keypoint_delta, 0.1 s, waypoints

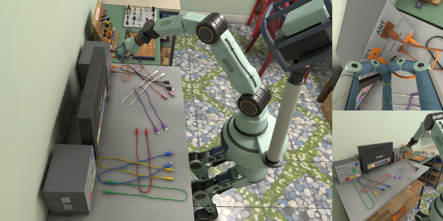R -163 979 1277, -68 73 -2, 73 68 3, 1, tips 0 -6 130, 9 3 133, -9 3 133. Base. Camera 1123, 7 73 68, 100 -9 0

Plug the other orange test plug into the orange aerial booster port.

R487506496503503500496497499t500504497i488494491m512494491 B500500500
